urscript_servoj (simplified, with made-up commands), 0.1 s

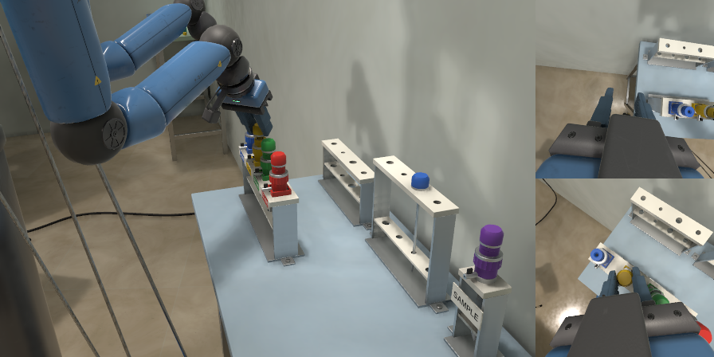R joints -46 1 105 0 -74 0, 410 125 216, 36 38 -85, 72 -69 0, 28. L joints 35 -10 121 20 -87 -36, 430 369 245, 52 -5 -85, -8 -100 1, 41. Torso joints 834. Base. Camera 191 -887 584, 20 88 -43, 97 -24 -4
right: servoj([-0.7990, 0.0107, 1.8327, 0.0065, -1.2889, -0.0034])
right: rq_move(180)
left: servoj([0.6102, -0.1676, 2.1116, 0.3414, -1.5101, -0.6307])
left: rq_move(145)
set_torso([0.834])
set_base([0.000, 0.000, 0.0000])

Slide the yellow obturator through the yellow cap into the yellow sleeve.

right: servoj([-0.8000, 0.0093, 1.8071, 0.0043, -1.2638, -0.0025])
right: rq_move(253)
set_base([0.000, 0.000, -0.0002])
